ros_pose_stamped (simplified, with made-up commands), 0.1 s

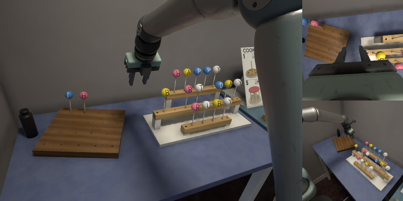R 655 53 225, 39 2 -92, -1 -100 -2, 41. Base. Camera 45 266 543, 78 -35 -52, -37 -93 6
pose: {position: {x: 0.6551, y: 0.0526, z: 0.2254}, orientation: {x: -0.979, y: 0.008, z: -0.201, w: 0.010}}
gripper: {position: 0.0411}
base: {forward: 0.0000, left: 0.0000, turn_left: 0.000}

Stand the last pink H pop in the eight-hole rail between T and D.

pose: {position: {x: 0.6797, y: 0.0984, z: 0.2209}, orientation: {x: -0.979, y: 0.009, z: -0.202, w: 0.014}}
gripper: {position: 0.0446}
